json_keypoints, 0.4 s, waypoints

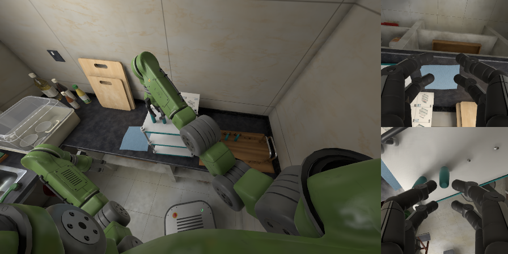R 557 77 408, 0 0 -100, -61 -79 0, 21, tips 18 -18 146, 18 19 146, -18 18 146, -18 -19 147. L 398 434 247, 22 -6 -97, 26 96 0, 32, tips 18 24 146, 18 -24 147, -18 -24 146, -18 24 146. Base. Camera 105 -9 900, 57 -9 -81, -16 -99 0
{"right": {"points": [556.6, 77.3, 528.3, 569.6, 93.6, 408.4, 544.7, 61.0, 408.3], "thumb": [18.3, -18.3, 146.3], "index": [18.4, 18.7, 146.4], "middle": [-18.4, 18.3, 146.5], "ring": [-18.4, -18.5, 146.8]}, "left": {"points": [371.4, 440.6, 364.0, 404.5, 459.0, 247.2, 390.8, 408.9, 247.0], "thumb": [18.3, 23.6, 146.4], "index": [18.4, -24.3, 146.9], "middle": [-18.4, -23.8, 146.3], "ring": [-18.4, 23.5, 146.2]}, "base": [0.0, 0.0, 0.000]}

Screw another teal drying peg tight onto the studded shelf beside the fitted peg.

{"right": {"points": [553.0, 61.0, 522.2, 546.8, 80.4, 402.2, 559.7, 41.8, 402.2], "thumb": [18.3, -18.1, 146.0], "index": [18.4, 19.1, 147.0], "middle": [-18.4, 18.1, 146.6], "ring": [-18.4, -18.1, 146.4]}, "left": {"points": [371.5, 440.6, 364.0, 404.6, 459.0, 247.2, 390.9, 408.8, 247.0], "thumb": [18.3, 23.7, 146.4], "index": [18.4, -24.4, 146.8], "middle": [-18.4, -23.9, 146.2], "ring": [-18.4, 23.0, 146.2]}, "base": [0.1, 0.0, 0.000]}
